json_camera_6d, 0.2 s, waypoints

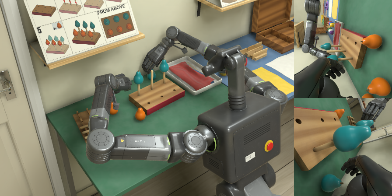R 31 -162 1823, -28 56 78, -62 51 -59, 66, tips 15 6 125, 21 88 126, 4 87 125, -13 88 122, -27 88 110. L -136 -35 1568, -34 21 92, -88 27 -38, 59, tips 15 -10 124, 21 -84 125, 4 -84 125, -13 -84 121, -27 -87 109. Base. Camera 1083, 0 -78 -62
{"right": {"position": [0.031, -0.162, 1.823], "rotation": [0.728, 0.654, -0.206, -0.624, 0.507, -0.594], "gripper": 0.066, "thumb": [0.015, 0.006, 0.125], "index": [0.021, 0.088, 0.126], "middle": [0.004, 0.087, 0.125], "ring": [-0.013, 0.088, 0.122], "little": [-0.027, 0.088, 0.110]}, "left": {"position": [-0.136, -0.035, 1.568], "rotation": [0.331, 0.939, -0.089, -0.882, 0.275, -0.383], "gripper": 0.059, "thumb": [0.015, -0.010, 0.124], "index": [0.021, -0.084, 0.125], "middle": [0.004, -0.084, 0.125], "ring": [-0.013, -0.084, 0.121], "little": [-0.027, -0.087, 0.109]}, "base": [0.000, 0.000, 0.000]}

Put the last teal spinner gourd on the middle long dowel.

{"right": {"position": [0.029, -0.150, 1.833], "rotation": [0.730, 0.652, -0.204, -0.622, 0.510, -0.594], "gripper": 0.066, "thumb": [0.015, 0.006, 0.125], "index": [0.021, 0.088, 0.126], "middle": [0.004, 0.087, 0.125], "ring": [-0.013, 0.088, 0.122], "little": [-0.028, 0.090, 0.109]}, "left": {"position": [-0.139, -0.033, 1.570], "rotation": [0.329, 0.940, -0.090, -0.883, 0.272, -0.382], "gripper": 0.059, "thumb": [0.015, -0.009, 0.124], "index": [0.021, -0.084, 0.125], "middle": [0.004, -0.082, 0.125], "ring": [-0.013, -0.082, 0.122], "little": [-0.027, -0.087, 0.109]}, "base": [0.000, 0.000, 0.000]}
